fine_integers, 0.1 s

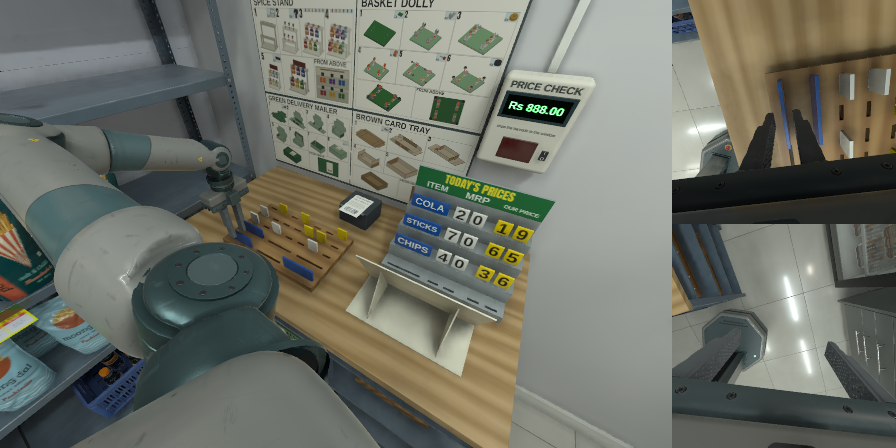R 457 -391 351, 0 0 -100, 0 -100 0, 128. L 168 776 72, 0 0 -100, 91 41 0, 27. Base. Head 57 41. Camera 97 72 639, 41 64 -65, 84 -54 0
45704,-39057,35086,-31410,-3,30,12800,16810,77609,7207,-16980,-26388,35,2693,0,0,0,10004,7083

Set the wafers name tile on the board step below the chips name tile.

45717,-39030,35092,-31404,-3,16,12800,16899,77693,5086,-17014,-26439,49,2693,2,-10,-3,10001,7083
